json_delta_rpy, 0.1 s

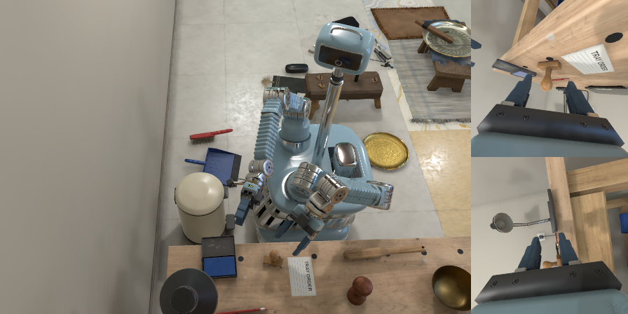R 359 496 900, 39 92 0, 0 -1 -100, 36. L 211 617 952, 60 49 -63, -63 78 0, 68. Camera 384 1202 2208, -1 -59 -80, -100 3 -1

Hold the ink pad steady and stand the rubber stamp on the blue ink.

{"right": {"position": {"x": 0.5, "y": 1.9, "z": 0.5}}, "left": {"position": {"x": 1.3, "y": 1.6, "z": -0.2}, "rotation": {"roll": -0.2, "pitch": 0.2, "yaw": -0.1}}}
